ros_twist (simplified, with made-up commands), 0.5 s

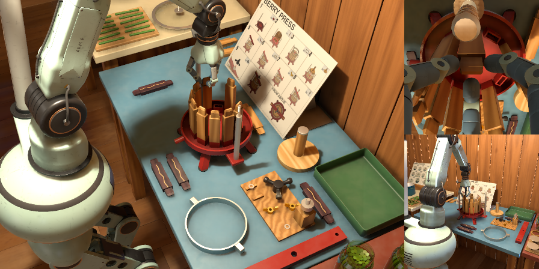R 411 67 203, 0 0 -100, 85 -52 0, 23, tips 0 -23 146, 21 12 146, -10 6 141. Base. Camera -53 -915 1136, 28 62 -73, 91 -42 -1

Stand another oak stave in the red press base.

twist: {linear: {x: 0.028, y: 0.009, z: 0.079}, angular: {x: 0.00, y: 0.00, z: 0.06}}
gripper: {position: 0.039}
thumb: {thumb_x: 0.000, thumb_y: -0.012, thumb_z: 0.000}
index: {index_x: 0.007, index_y: 0.005, index_z: 0.001}
middle: {middle_x: -0.021, middle_y: 0.014, middle_z: 0.007}
cmd_vel: {linear: {x: 0.000, y: 0.000}, angular: {z: 0.000}}
